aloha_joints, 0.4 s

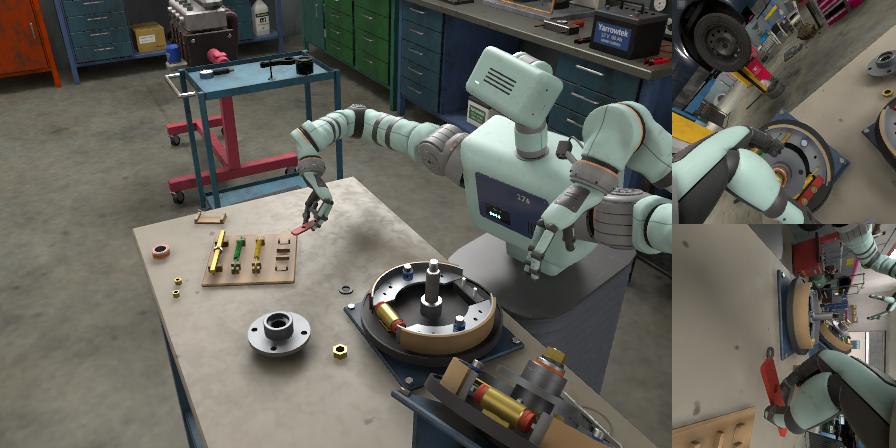R joints -2 88 29 123 135 -67 -62, 452 -318 96, 58 4 -82, -8 100 -1, 6, tips 13 26 104, 14 53 105, 5 38 53. L joints 114 97 -49 118 140 -119 92, 445 279 300, 0 1 -100, -100 0 0, 81, tips 13 10 103, 18 -89 104, 3 -90 105. Torso joints 137. Base. Camera 1151 668 814, -53 -68 -51, -77 63 -3
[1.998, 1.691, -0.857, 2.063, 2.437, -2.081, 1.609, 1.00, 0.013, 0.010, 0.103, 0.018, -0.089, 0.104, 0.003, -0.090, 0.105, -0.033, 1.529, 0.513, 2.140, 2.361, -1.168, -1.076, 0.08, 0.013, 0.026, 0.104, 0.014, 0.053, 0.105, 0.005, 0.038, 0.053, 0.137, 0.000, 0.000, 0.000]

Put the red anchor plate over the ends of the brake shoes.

[1.997, 1.692, -0.856, 2.064, 2.437, -2.080, 1.609, 1.00, 0.013, 0.010, 0.103, 0.018, -0.089, 0.104, 0.003, -0.090, 0.105, 0.411, 1.698, 0.050, 2.260, 2.538, -1.045, -1.251, 0.00, 0.014, 0.039, 0.100, 0.015, 0.041, 0.101, 0.005, 0.038, 0.053, 0.137, 0.000, 0.000, 0.000]
